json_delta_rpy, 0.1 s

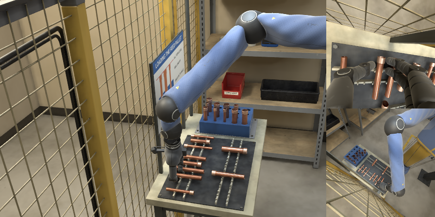R 845 -9 35, 15 -25 -96, 38 -88 29, 27, tips 0 -26 176, 15 24 178, -15 24 178. Base. Camera 140 1022 976, 52 -72 -46, -83 -55 -7

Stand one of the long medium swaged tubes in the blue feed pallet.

{"arm": {"position": {"x": 0.1, "y": -0.5, "z": -1.2}}}
